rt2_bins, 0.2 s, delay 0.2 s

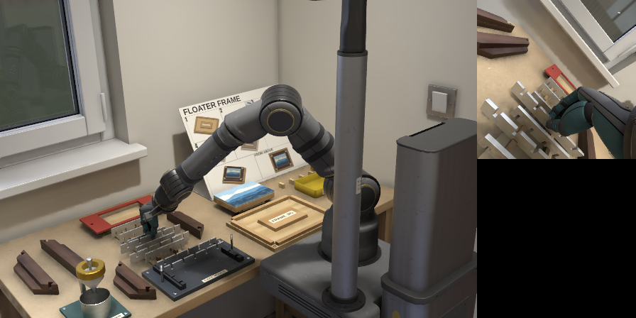R 461 307 43, 10 0 -99, 99 1 10, 0, tips 13 33 104, 17 45 105, 3 45 105. Base. Camera -700 928 749, 73 -58 -36, -63 -77 -4

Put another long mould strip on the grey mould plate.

0 95 120 130 124 130 128 255 128 128 128 128 128 128 128 128 128 128 128 128
